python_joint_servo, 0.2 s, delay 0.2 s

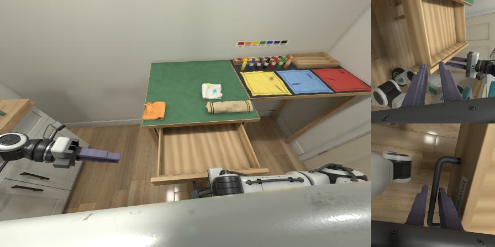R joints 26 39 -85 133 22 -95 -1, 214 -123 712, 13 0 -99, 99 -2 13, 21. L joints 13 81 -41 106 138 -59 -10, 332 237 867, -2 -84 -54, -1 -54 84, 24. Torso joints 363. Base. Head -6 54. Camera 142 -7 1322, 58 -6 -81, -10 -100 0
right.servo_j([0.447, 0.687, -1.476, 2.315, 0.382, -1.652, -0.026])
right.gripper.move(0.021)
left.servo_j([0.226, 1.416, -0.707, 1.848, 2.401, -1.035, -0.172])
left.gripper.move(0.024)
torso.move(0.363)
base.move(0.000, 0.000, 0.000)
head.move(-0.098, 0.949)

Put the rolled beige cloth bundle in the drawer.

right.servo_j([0.498, 0.669, -1.392, 2.395, 0.549, -1.773, -0.022])
head.move(-0.101, 0.949)
